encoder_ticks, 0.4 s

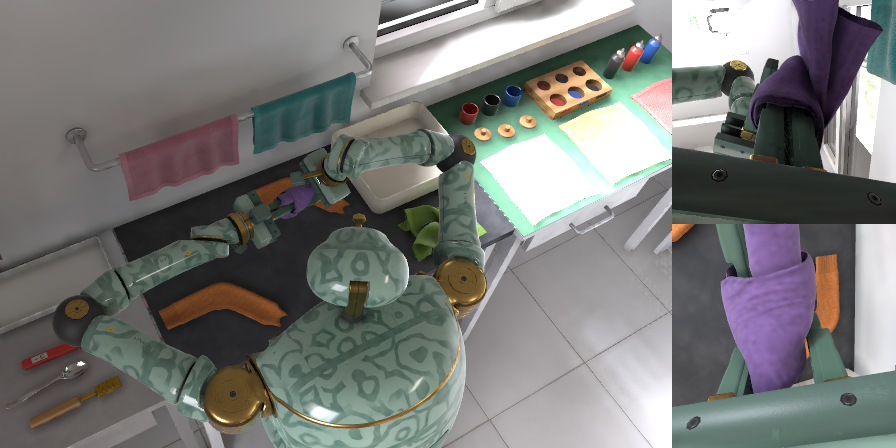R joints 110 37 -65 123 129 -118 25, 456 -95 292, 37 23 -90, 90 12 41, 32. L joints 111 41 -100 123 60 3 -168, 444 -57 302, 12 -99 -9, 94 9 33, 3. Torso joints 244. Base. Camera -289 329 1451, 46 -32 -83, -49 -87 6
3294,2473,1303,3446,3520,706,2338,32,3311,2518,905,3453,2732,2086,138,3,244,0,0,2048

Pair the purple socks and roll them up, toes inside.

3295,2473,1303,3445,3520,706,2338,48,3281,2501,938,3445,2734,2058,140,3,244,0,0,2048
